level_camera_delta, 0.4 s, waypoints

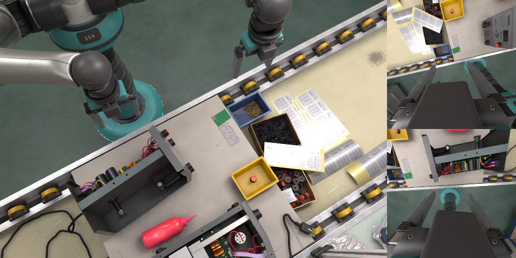R -184 743 302, 0 100 0, -93 0 -36, 80. L 148 712 425, 0 100 0, -93 0 -36, 80. Camera 1179, 0 94 34, 100 0 0

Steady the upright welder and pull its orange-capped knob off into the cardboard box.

R500578500 L500578500
